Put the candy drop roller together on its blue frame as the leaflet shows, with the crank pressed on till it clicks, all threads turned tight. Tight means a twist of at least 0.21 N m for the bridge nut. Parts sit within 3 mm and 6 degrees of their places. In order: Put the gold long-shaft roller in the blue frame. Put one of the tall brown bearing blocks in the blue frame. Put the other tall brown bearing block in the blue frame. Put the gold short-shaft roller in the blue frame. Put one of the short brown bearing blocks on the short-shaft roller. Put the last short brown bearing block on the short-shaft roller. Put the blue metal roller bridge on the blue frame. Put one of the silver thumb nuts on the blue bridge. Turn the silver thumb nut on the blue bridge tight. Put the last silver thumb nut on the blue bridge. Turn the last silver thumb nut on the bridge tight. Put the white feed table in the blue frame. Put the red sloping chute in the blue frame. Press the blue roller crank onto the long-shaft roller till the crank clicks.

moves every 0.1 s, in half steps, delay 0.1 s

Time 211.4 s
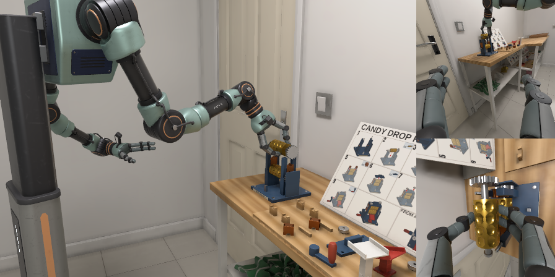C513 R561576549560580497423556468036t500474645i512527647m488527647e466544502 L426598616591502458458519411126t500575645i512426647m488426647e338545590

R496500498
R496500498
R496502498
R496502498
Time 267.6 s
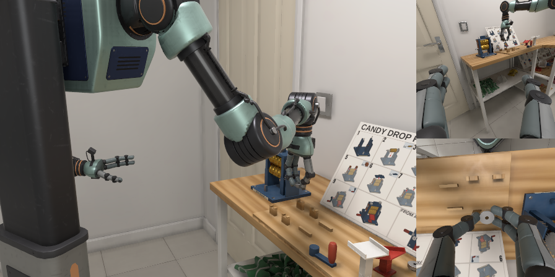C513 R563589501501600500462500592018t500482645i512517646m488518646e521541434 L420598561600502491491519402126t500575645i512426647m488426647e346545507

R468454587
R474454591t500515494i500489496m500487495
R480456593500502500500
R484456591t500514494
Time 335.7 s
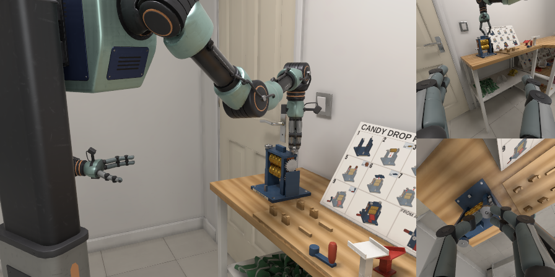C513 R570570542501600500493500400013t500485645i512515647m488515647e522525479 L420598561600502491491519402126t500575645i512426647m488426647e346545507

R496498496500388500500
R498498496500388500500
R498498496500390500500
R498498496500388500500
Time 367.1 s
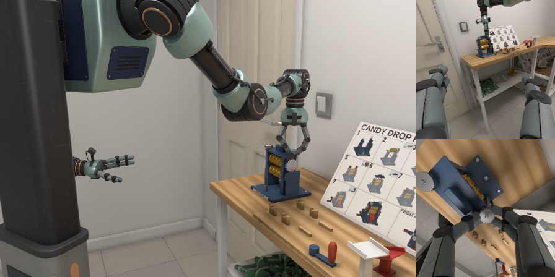C513 R569576541500600500598500480017t500483644i512517646m488517645e522526477 L419598561600502491491519402126t500575645i512426647m488426647e346545507

Rt500520491i500483493m500485495
Rt500509497i500493498m500493498
Rt500499500i500501500m500501500
Rt500498500i500502500m500502500
Rt500497500i500503500m500503500
Rt500497500i500503500m500503500
R498498498
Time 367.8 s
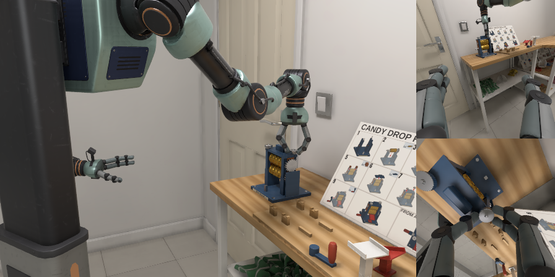C513 R569576541500600500598500479023t500480645i512520646m488519646e522526478 L419598561600502491491519402126t500575645i512426647m488426647e346545507

hold
R498498498500496500500t500499500i500502500m500502500
R500498498500464500500t500498500
R500496496500420500500m500502500
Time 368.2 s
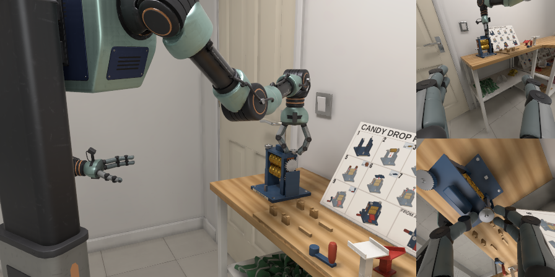C513 R569576541500600500599500484028t500477645i512523647m488522646e522526478 L420598561600502491491519402126t500575645i512426647m488426647e346545507

R502496496500396500500i500501500
R502498496500392500500t500499501
R502498498500388500500m500501501
R502498498500392500500
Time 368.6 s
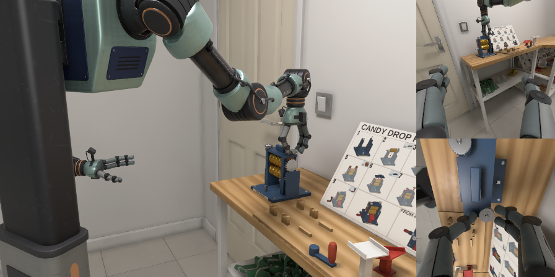C513 R570575541500600500583500556031t500476645i512524647m488523646e522526477 L420598561600502491491519402126t500575645i512426647m488426647e346545507

R500498498500428500500
R500498496500470500500
hold
Rt500503500i500498500m500497500
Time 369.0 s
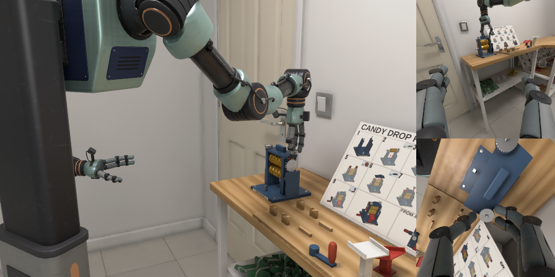C513 R570575540500600500551500586031t500475646i512524647m488524647e522526477 L420598561600502491491519402126t500575645i512426647m488426647e346545507

Rt500506500i500495500m500494500
hold
Rt500506500i500495500m500494500
Rt500503499i500498499m500498499
Rt500510496i500492497m500493497
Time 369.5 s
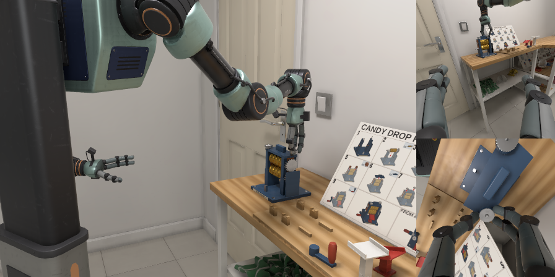C513 R570575540500600500552500586021t500481646i512521647m488518647e522526477 L420598561600502491491519402126t500575645i512426647m488426647e346545507

R498498498t500511495i500491497m500492497
Rt500512495i500489497m500492497
Rt500514494i500488496m500490497
Rt500515494i500487496
Rt500516493i500486495m500489496
hold
Rt500515494
hold
R498494500
hold
Rt500516493i500486495
Rt500519492i500484495m500488496
Rt500521491i500482494m500486495
R496496500500506500500t500522490i500482493
R496496500500520500500t500521490
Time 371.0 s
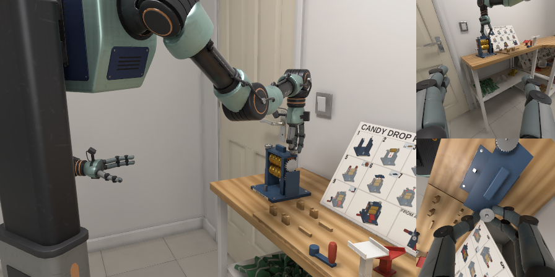C513 R570576540500600500552500585017t500483645i512519646m488515646e522526477 L420598561600502491491519402126t500575645i512426647m488426647e346545507

R494494500500532500500t500520491i500483494m500487495
R496496500500536500500i500484494
R496496500500536500500
R496496498502536498500t500519492i500486495
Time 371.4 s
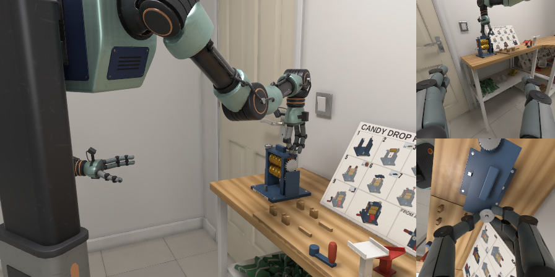C513 R570575541500600499570500572017t500483645i512518646m488517646e522526478 L420598561600502491491519402126t500575645i512426647m488426647e346545507

R498496498502538498500
R498496498500538500500i500487495
R498496498500534500500t500518492
R498496498500524500500
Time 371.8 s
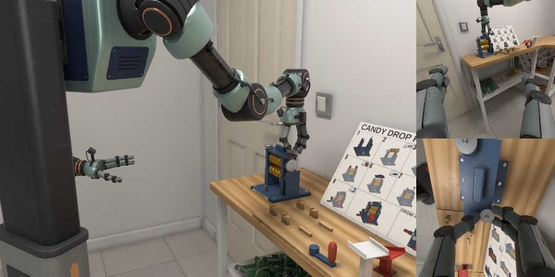C513 R570575541501600500586500551018t500483645i512518646m488517647e521526478 L420598561600502491491519402126t500575645i512426647m488426647e346545507

R498496498500518500500
R498496498500514500500
R498496498500514500500
R500496498500514500500
